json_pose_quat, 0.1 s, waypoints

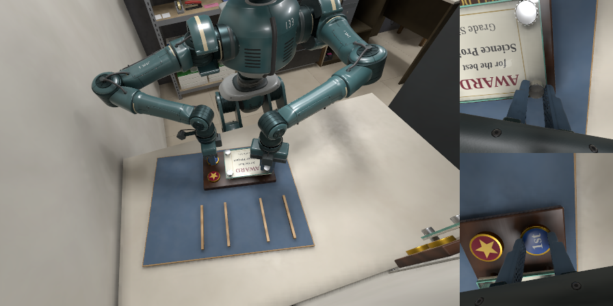R 298 -284 48, 1 0 -100, -99 12 -1, 32. L 414 -113 67, 0 -1 -100, 51 86 0, 20. Base. Camera 757 -296 685, -58 10 -81, 28 96 -8
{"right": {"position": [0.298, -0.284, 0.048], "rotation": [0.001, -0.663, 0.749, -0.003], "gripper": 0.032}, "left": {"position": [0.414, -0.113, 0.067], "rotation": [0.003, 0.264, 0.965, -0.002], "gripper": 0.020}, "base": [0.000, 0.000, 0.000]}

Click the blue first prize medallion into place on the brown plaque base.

{"right": {"position": [0.298, -0.284, 0.028], "rotation": [-0.001, -0.662, 0.749, 0.001]}, "left": {"rotation": [-0.001, 0.260, 0.966, -0.002], "gripper": 0.000}}
